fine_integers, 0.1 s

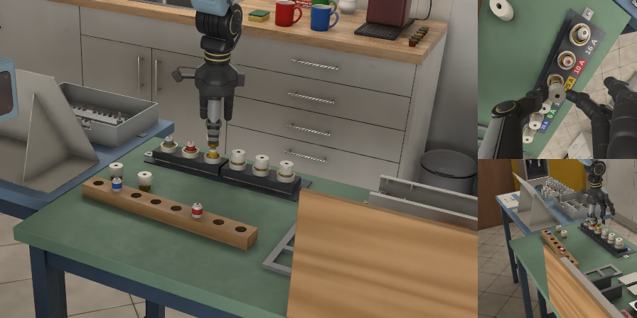R 862 1 112, 7 4 -100, 86 50 8, 28, tips 0 -27 175, 30 94 176, 0 24 177, -30 94 177. Camera -410 -792 742, 79 45 -43, 51 -86 5
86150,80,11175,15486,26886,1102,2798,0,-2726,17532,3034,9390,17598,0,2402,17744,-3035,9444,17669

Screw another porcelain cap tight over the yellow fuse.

86186,177,10754,15472,26871,970,1299,0,-1668,17184,3034,9401,17589,0,808,17185,-3034,9433,17678
